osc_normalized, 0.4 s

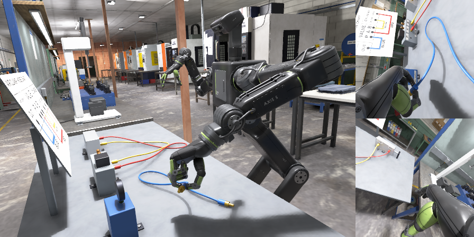R 287 -422 256, 0 0 -100, 100 0 0, 96, tips 15 -12 123, 21 106 124, 4 106 125, -13 107 122, -28 104 102. L 402 574 88, 27 43 -86, -84 55 1, 2, tips 18 -34 106, 19 -57 108, 6 -45 63, -10 -43 56, -22 -42 50. Base. Camera 474 1101 420, -13 -96 -25, -99 15 -7

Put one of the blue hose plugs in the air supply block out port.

[-0.002, 0.001, 0.001, 0.000, 0.000, 0.000, -1.00, 0.000, 0.000, 0.000, 0.000, 0.000, 0.000, 0.000, 0.000, 0.000, 0.000, 0.000, 0.000, 0.000, 0.000, 0.000, 0.189, -0.063, 0.024, -0.004, -0.010, -0.558, 1.00, -0.007, 0.045, 0.039, -0.010, -0.037, 0.030, 0.000, 0.000, 0.000, 0.001, -0.005, -0.007, 0.000, 0.000, 0.000, 0.000, 0.000, 0.000]
